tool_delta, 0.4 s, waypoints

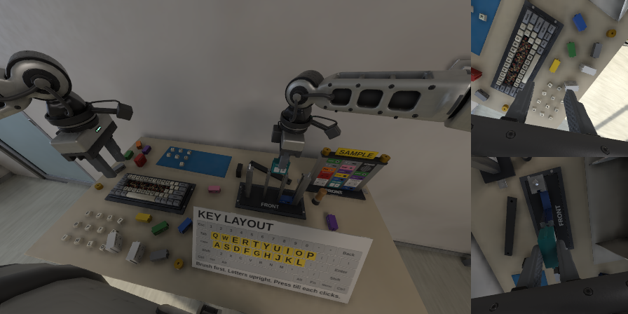R 138 336 318, 0 100 0, -19 0 -98, 21. L -304 293 264, 0 100 0, 10 0 -99, 44. Base. Head 14 45. Camera 553, 0 71 71, 100 0 0

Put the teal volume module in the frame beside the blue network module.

R499501569501501501479 L500500500 B500500500
